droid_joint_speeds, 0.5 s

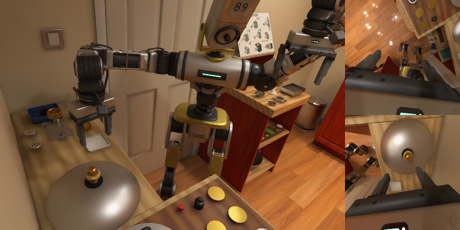R joints 104 49 -88 77 -84 104 154, 507 -319 225, 0 0 -100, 81 -58 0, 70. L joints -15 141 52 93 143 -107 42, 335 226 431, 0 0 -100, 0 -100 0, 110. Torso joints 418. Base. Camera 1012 -55 656, -84 -8 -53, -16 98 10

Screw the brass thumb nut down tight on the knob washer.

done
